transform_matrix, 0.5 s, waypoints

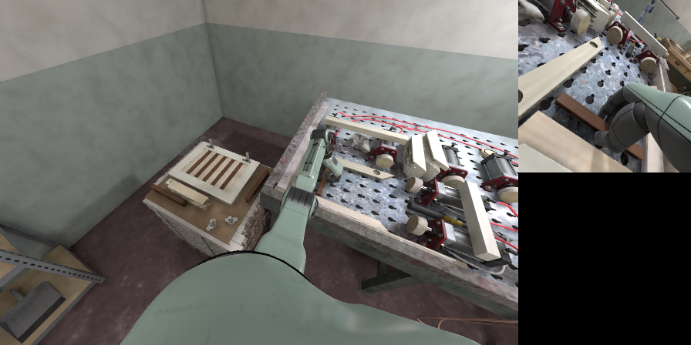R 562 -504 825, 10 12 -99, -66 -73 -15, 22, tips 20 35 149, 31 76 150, 8 76 150, -13 52 67. Base. Head -15 50. Camera 104 -20 1541, 62 -17 -77, -26 -97 0
matrix: 0.740 -0.665 0.100 0.562 -0.672 -0.731 0.115 -0.504 -0.003 -0.152 -0.988 0.825; gripper: 0.022; thumb: 0.020 0.035 0.149; index: 0.031 0.076 0.150; middle: 0.008 0.076 0.150; ring: -0.013 0.052 0.067
base: 0.000 0.000 0.000
head: -0.262 0.874

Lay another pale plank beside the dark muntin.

matrix: 0.740 -0.634 0.224 0.581 -0.673 -0.697 0.249 -0.482 -0.001 -0.335 -0.942 0.831; gripper: 0.049; thumb: 0.020 0.021 0.149; index: 0.031 0.091 0.150; middle: 0.008 0.091 0.150; ring: -0.013 0.048 0.076
base: 0.000 0.000 0.001
head: -0.271 0.873
